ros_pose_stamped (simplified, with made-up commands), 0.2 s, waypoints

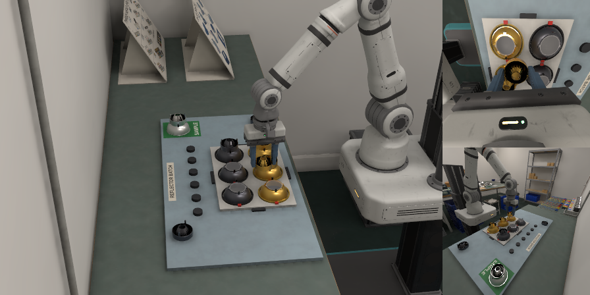R 461 87 110, 0 -1 -100, 100 8 0, 51. Base. Camera 772 1612 1166, -10 -83 -54, -99 12 0
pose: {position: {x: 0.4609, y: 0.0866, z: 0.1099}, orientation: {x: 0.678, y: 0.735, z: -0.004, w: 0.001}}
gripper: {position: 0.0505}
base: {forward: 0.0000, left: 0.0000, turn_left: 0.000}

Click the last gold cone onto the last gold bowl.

pose: {position: {x: 0.4493, y: 0.1229, z: 0.0937}, orientation: {x: 0.703, y: 0.711, z: 0.000, w: 0.000}}
gripper: {position: 0.0444}
base: {forward: 0.0001, left: 0.0000, turn_left: 0.000}
